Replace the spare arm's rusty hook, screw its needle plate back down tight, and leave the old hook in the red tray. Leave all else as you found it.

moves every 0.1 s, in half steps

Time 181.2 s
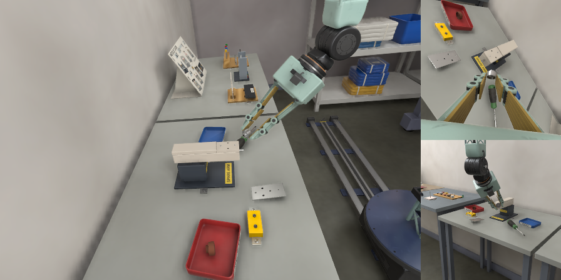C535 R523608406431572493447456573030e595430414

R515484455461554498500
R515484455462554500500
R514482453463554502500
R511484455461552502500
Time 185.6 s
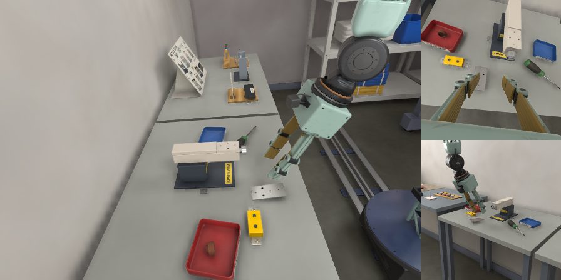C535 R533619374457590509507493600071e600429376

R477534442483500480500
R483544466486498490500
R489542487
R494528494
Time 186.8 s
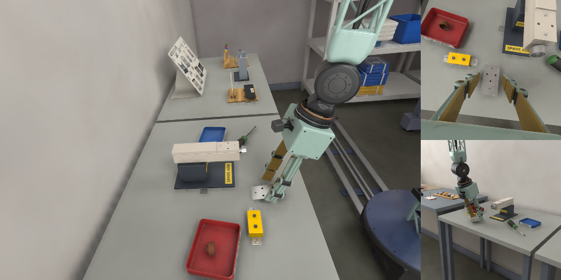C535 R530633368464593502506500600071e592440375

R500516500
R500514500
hold
hold
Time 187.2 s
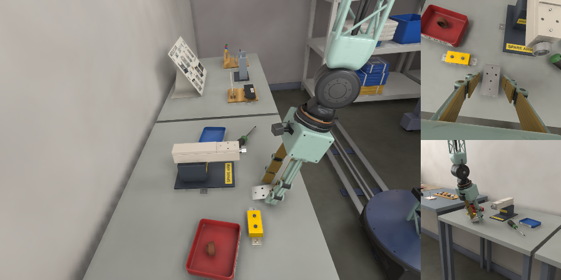C535 R530635368464593502506500600071e591443374

hold
R501500502500500500477
hold
hold
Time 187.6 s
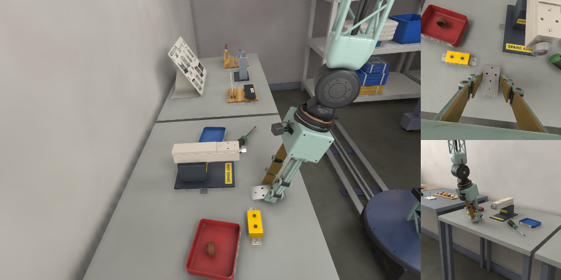C535 R530635368464593502506500600052e591443375

hold
hold
hold
R500490500
R500478500
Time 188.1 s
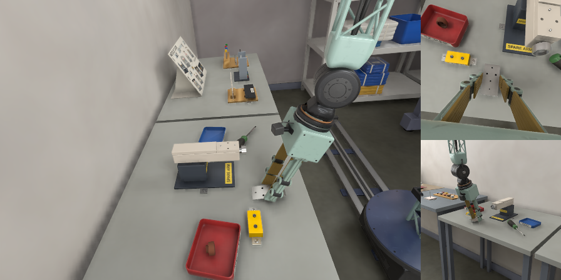C535 R530635368464593502506500600051e591442375

R500456500
R498436501
R497420505498500501500
R492408509499500504500
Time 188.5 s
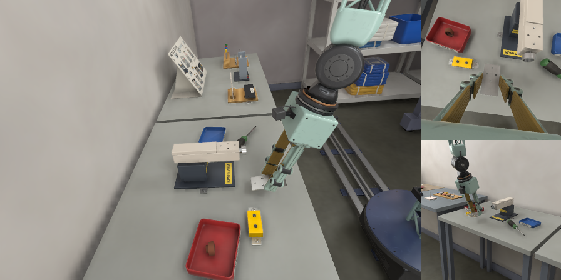C535 R530622368463593502506500600051e598432377

R483394518498500507500
R475384527499502511500
R464388539500502513500
R458402545500500515500
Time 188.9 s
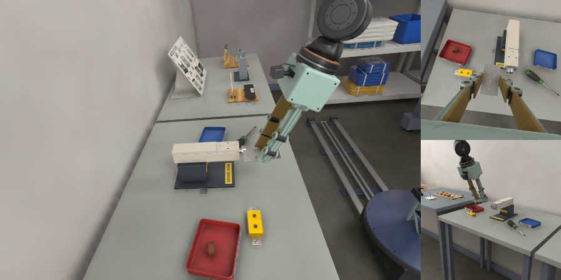C535 R525601373458591501506502600051e611416385

R453430551500500513500
R451458549501500510500
R451494549502502508500
R452522547504502505500
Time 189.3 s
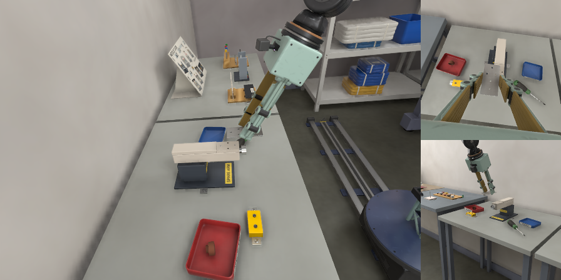C535 R514589385451587501506502600051e613412393

R459548543
R469558533504500501500
R483548518
R495530504
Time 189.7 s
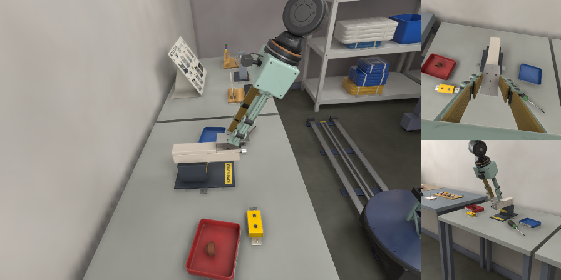C535 R507600392451587503506500600051e604421396

R501512497
hold
R502502499
hold
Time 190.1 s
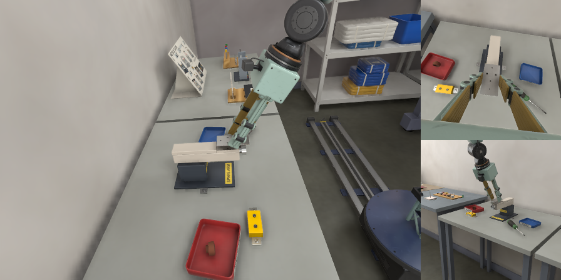C535 R508601391450587503506500600051e602422396

hold
R500504500
R500510500501500502500
R497514499
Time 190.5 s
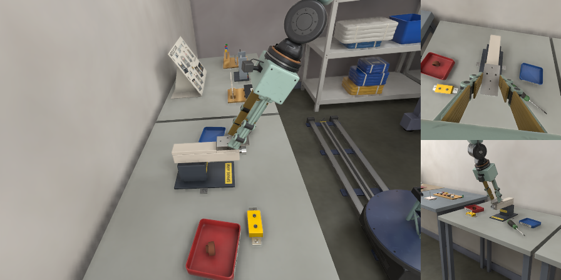C535 R507602392450587503506500600051e602423396

R499514498
R500512500
R500510500
R500508500
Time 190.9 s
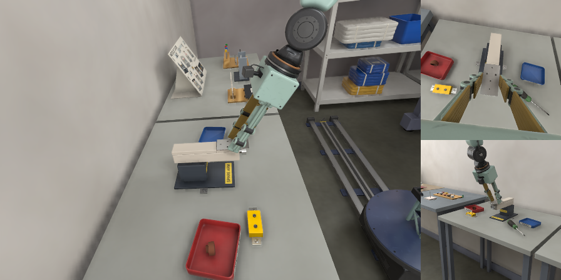C535 R507605391450586503506500600051e600425395

R500506500
R500504500
hold
hold
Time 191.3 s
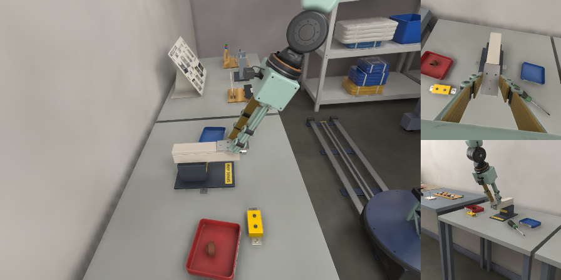C535 R507606392449586503506500600051e600426395

R500502500
R500504500500500500515
hold
hold
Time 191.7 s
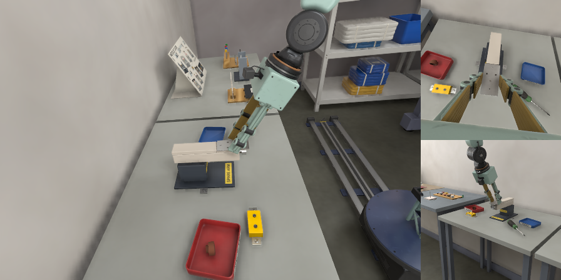C535 R507606391450586503506499600055e599426395

hold
R500498500
hold
R500498500
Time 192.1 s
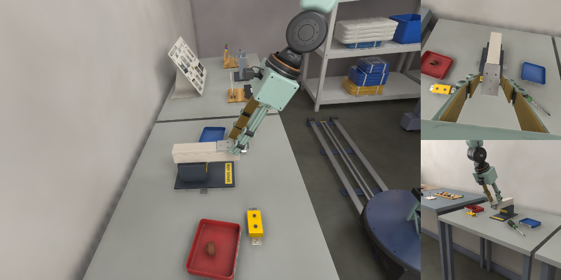C535 R507606391450586503506500600067e599426395

R500484500
R501466497500498500500
R503450484503484497500
R504444467506470494460
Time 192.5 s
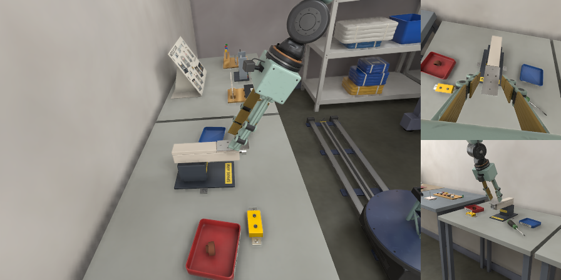C535 R508600390450586502501499600067e603422396

R505454450509456489460
R508466439510446486460
R506486433512440486466
R506496429514436485500
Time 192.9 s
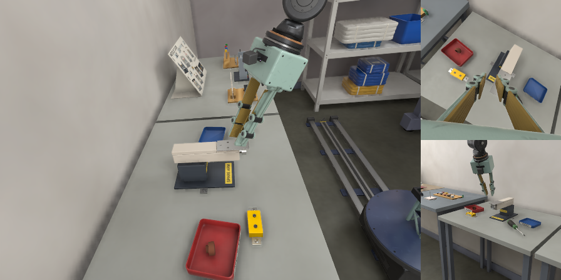C535 R510593378458591492464492593025e608417394

R507514424515432482500
R506534422517430480500
R507556424519428479500
R510574425519430479500
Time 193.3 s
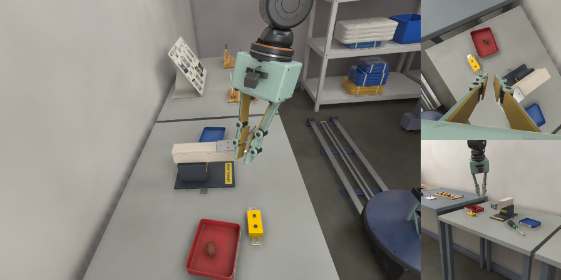C535 R511599363477597489422489561019e602425387

R510594425519430479500
R510610425520428479500
R508606441517442482500
R506588460511462488500
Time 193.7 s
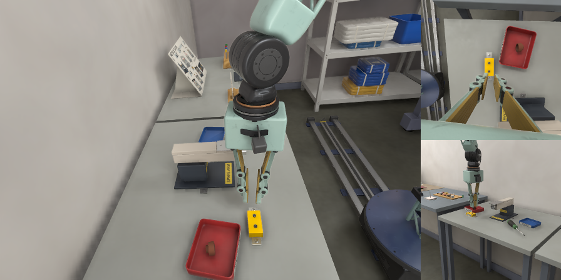C535 R514621348498600497401498515019e589446372

R502552480505480496500
R500522494
R502500499499500503500
hold
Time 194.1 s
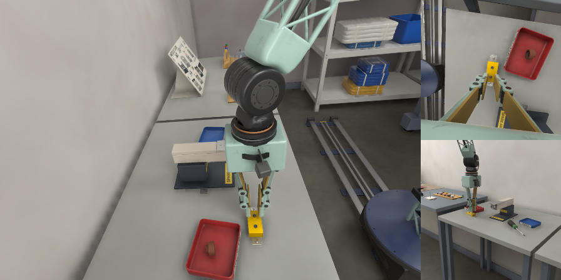C535 R514627345500600500400500506019e586453368

hold
R500506500
R500512500
R500518500
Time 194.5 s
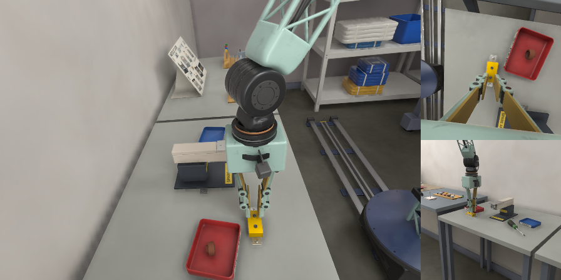C535 R514629345500600500400500506019e586454368

R500518500
R498516501
R500514500
R500508500
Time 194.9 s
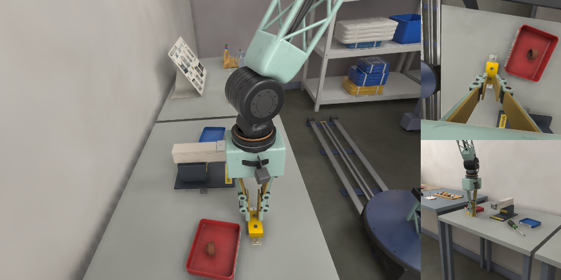C535 R514632345500600500400500506019e585456368

hold
R500506500500500500490
R502506499500500500490
R502506499500500500490
hold
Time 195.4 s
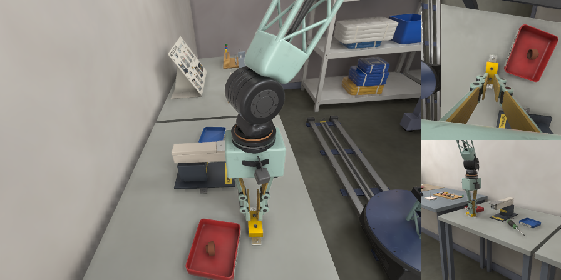C535 R514632345500600500400500506009e585456368

hold
R500504500500500500497
hold
hold
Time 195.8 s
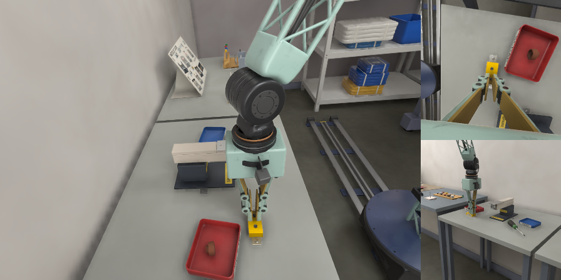C535 R514632345500600500400500506008e585456368

hold
hold
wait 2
R500496500
R500488500
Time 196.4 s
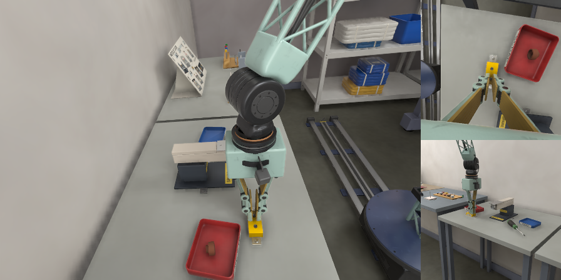C535 R514632345500600500400500506007e585456368

R500468500
R501450502
R498434513
R494428527500500500500
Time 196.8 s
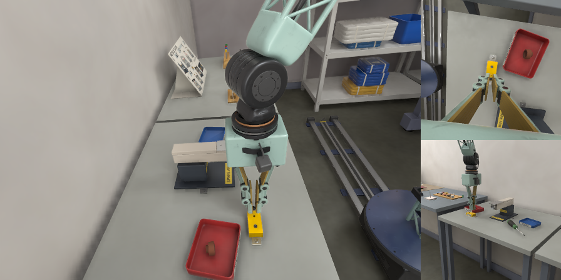C535 R514623346499600500400499506007e588449369

R487424550498500501500
R483422573
R478430587500500500500
R476438594
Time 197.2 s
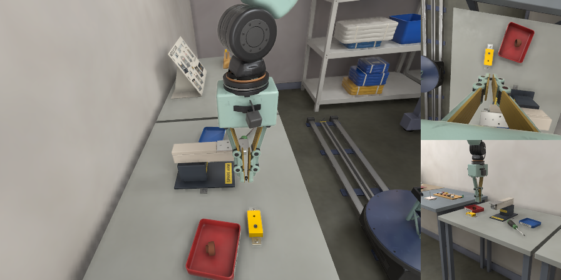C535 R510606360498600499400498506007e593438380

R476452596
R476460594
R476474594
R476484594
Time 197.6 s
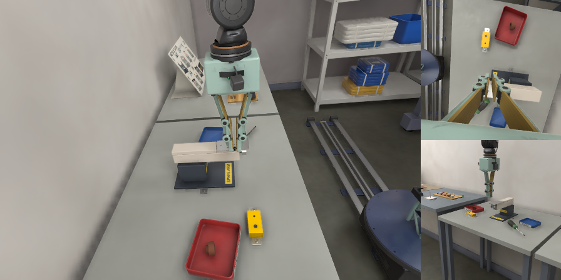C535 R506598378498600498400498506007e593434394

R480498588
R482508575501500497500
R489516544
R494520514
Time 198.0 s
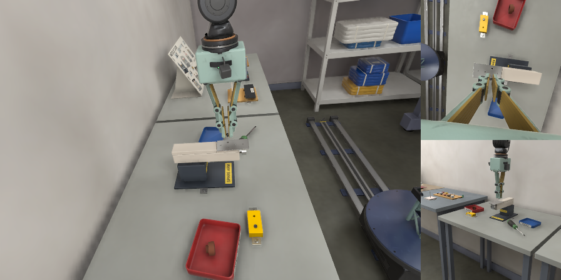C535 R501599396500600498400501506007e590437403

R499512498
hold
R502500499503500501500
hold
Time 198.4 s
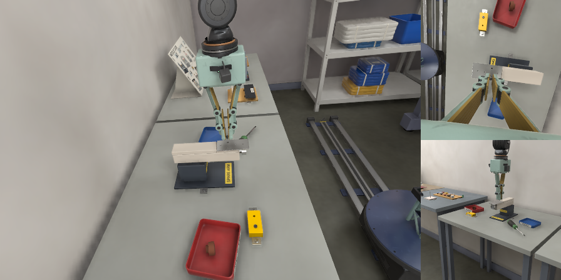C535 R501600396500600499400500506007e590438402

hold
R500508500
R499516498502500499500
R497518499
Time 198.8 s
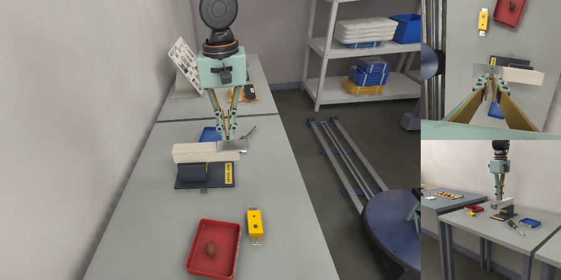C535 R501602396500600500400500506007e589438402

R499516498
R500512500
R500510500
hold
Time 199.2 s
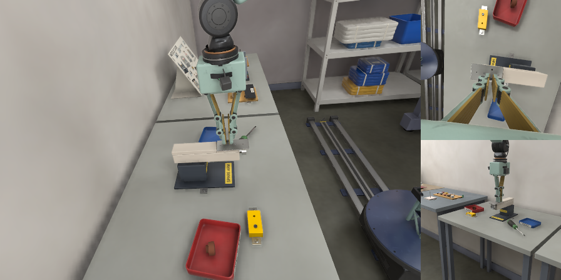C535 R501604395500600500400500506007e588440402

hold
hold
R498502501500500500511
hold
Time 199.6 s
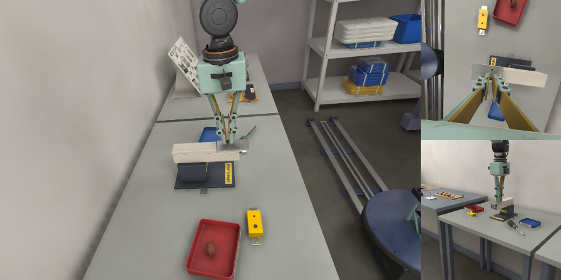C535 R501604395500600500400500506009e588440402

hold
hold
R500496500
R501482497
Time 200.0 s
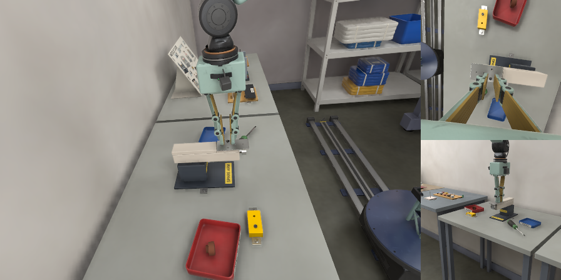C535 R501604395500600500400500506019e588440402

R503470489
R510470459
R515484428501500502500
R519498408
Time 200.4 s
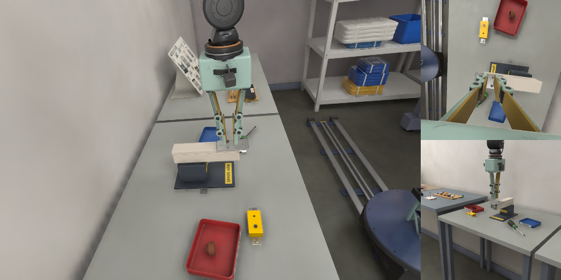C535 R503599385499600500400499506019e591436397

R521506401
R519518402498500501500
R521526401
R521536403
